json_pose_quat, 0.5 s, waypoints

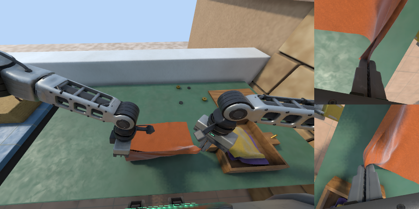R 252 -187 144, -14 10 -99, 78 63 -5, 2. L 267 121 113, -13 25 -96, -99 1 14, 2. Base. Head -4 48. Camera 118 -5 548, 67 -4 -74, -6 -100 0
{"right": {"position": [0.252, -0.187, 0.144], "rotation": [0.083, -0.430, -0.899, -0.014], "gripper": 0.002}, "left": {"position": [0.267, 0.121, 0.113], "rotation": [0.042, -0.689, 0.710, 0.139], "gripper": 0.002}, "base": [0.000, 0.000, 0.000], "head": [-0.062, 0.839]}

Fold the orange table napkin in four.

{"right": {"position": [0.321, -0.191, 0.130], "rotation": [0.099, -0.428, -0.898, -0.004], "gripper": 0.000}, "left": {"position": [0.316, 0.118, 0.101], "rotation": [0.029, -0.687, 0.710, 0.153], "gripper": 0.000}, "head": [-0.060, 0.839]}
